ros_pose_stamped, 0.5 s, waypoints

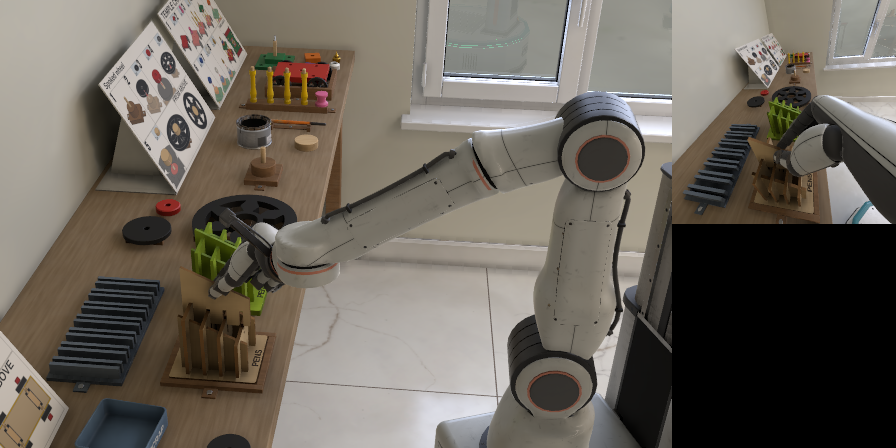R 485 -339 161, 57 -32 -75, -47 -88 2, 0, tips 21 56 176, 24 76 178, 9 64 89, -15 61 79, -31 59 72. Base. Camera 635 891 1023, -23 -82 -52, -96 26 1
pose: {position: {x: 0.4855, y: -0.3394, z: 0.1608}, orientation: {x: 0.909, y: -0.224, z: 0.338, w: 0.094}}
gripper: {position: 0.0000}
thumb: {thumb_x: 0.0214, thumb_y: 0.0561, thumb_z: 0.1760}
index: {index_x: 0.0235, index_y: 0.0762, index_z: 0.1782}
middle: {middle_x: 0.0090, middle_y: 0.0638, middle_z: 0.0888}
ring: {ring_x: -0.0146, ring_y: 0.0606, ring_z: 0.0793}
little: {little_x: -0.0310, little_y: 0.0590, little_z: 0.0725}
base: {forward: 0.0000, left: 0.0000, turn_left: 0.000}

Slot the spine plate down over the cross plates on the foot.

pose: {position: {x: 0.4860, y: -0.3391, z: 0.1474}, orientation: {x: 0.909, y: -0.224, z: 0.338, w: 0.093}}
gripper: {position: 0.0004}
thumb: {thumb_x: 0.0270, thumb_y: 0.0878, thumb_z: 0.1621}
index: {index_x: 0.0298, index_y: 0.0446, index_z: 0.1635}
middle: {middle_x: 0.0089, middle_y: 0.0632, middle_z: 0.0892}
ring: {ring_x: -0.0142, ring_y: 0.0605, ring_z: 0.0792}
little: {little_x: -0.0300, little_y: 0.0586, little_z: 0.0731}
base: {forward: 0.0002, left: -0.0001, turn_left: 0.000}
